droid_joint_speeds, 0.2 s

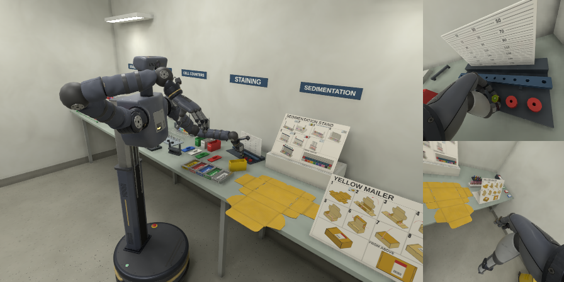R joints 9 120 20 118 110 -69 37, 424 -330 489, 0 0 -100, 100 0 0, 96, tips 15 -12 123, 21 106 124, 4 106 125, -13 107 122, -28 104 102. L joints 21 39 -18 81 4 -85 98, 555 493 23, 21 -2 -98, -9 -100 0, 5, tips 15 -33 125, 16 -62 126, 6 -44 70, -10 -40 62, -21 -40 56. Torso joints 768. Base. Camera 714 -1179 777, -22 91 -36, 97 24 2

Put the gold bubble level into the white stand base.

[0.00, 0.01, 0.01, -0.01, 0.01, -0.01, -0.01, 0.00, 0.000, 0.000, 0.000, 0.000, 0.000, 0.000, 0.000, 0.000, 0.000, 0.000, 0.000, 0.000, 0.000, 0.000, 0.000, 0.03, 0.07, -0.09, 0.03, 0.08, -0.02, 0.06, 1.00, 0.000, 0.000, 0.000, 0.000, 0.000, 0.000, 0.000, 0.000, 0.000, 0.000, 0.000, 0.000, -0.003, 0.005, -0.004, -0.005, 0.000, 0.000, 0.00]
